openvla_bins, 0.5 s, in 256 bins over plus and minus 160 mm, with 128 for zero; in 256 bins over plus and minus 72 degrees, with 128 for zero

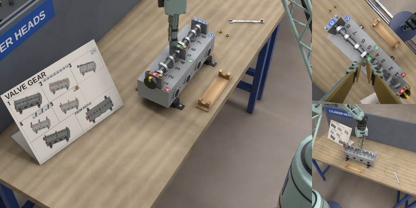R 69 -266 1910, 0 67 74, 10 74 -67, 20. Camera 1438, 0 -67 -74

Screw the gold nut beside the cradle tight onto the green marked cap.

128 128 128 128 76 71 29
